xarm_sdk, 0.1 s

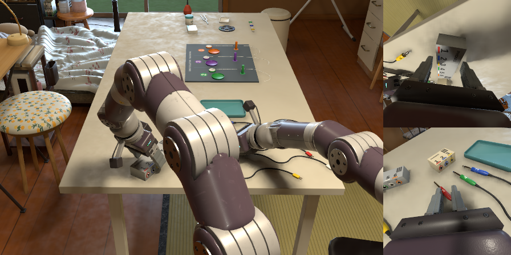R 654 271 778, 46 73 -50, 85 -53 0, 23. L 511 455 796, 42 -20 -88, 41 91 -2, 68. Camera -361 181 1500, 82 15 -56, 18 -98 0
right.set_servo_cartesian([654.0, 270.6, 778.1, -179.9, -60.2, 57.7])
right.set_gripper_position(207)
left.set_servo_cartesian([510.8, 454.9, 796.1, -178.9, 27.8, 156.3])
left.set_gripper_position(616)

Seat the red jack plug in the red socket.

right.set_servo_cartesian([654.2, 270.6, 776.0, -179.9, -60.1, 57.6])
right.set_gripper_position(209)
left.set_servo_cartesian([513.8, 453.9, 796.1, -180.2, 29.6, 156.0])
